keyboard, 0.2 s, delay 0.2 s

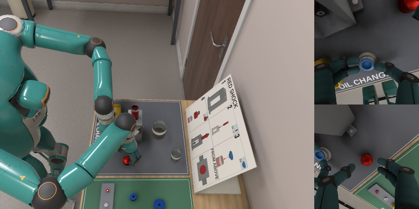R -57 912 450, 0 100 0, 76 0 -65, 51, tips 0 -35 145, 12 33 147, -12 33 147. L -144 958 556, 1 100 1, -37 1 -93, 28, tips 0 23 129, 12 -22 130, -12 -22 131. Base. Camera 972, 6 78 62, 100 -7 0

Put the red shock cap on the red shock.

L> r1 x12 thumb 0 -5 0 index 0 10 0 middle 0 10 0
